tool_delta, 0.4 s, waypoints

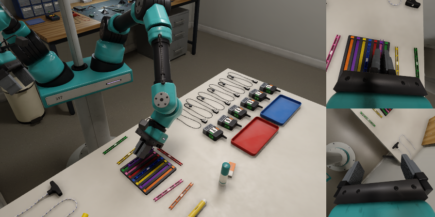R -446 407 648, 53 83 -20, 13 -31 -94, 94. L -84 634 566, -55 64 -55, -71 0 71, 8. Camera 698, 0 61 79, 100 1 0

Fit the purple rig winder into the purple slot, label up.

R500500500 L491438507501500500492
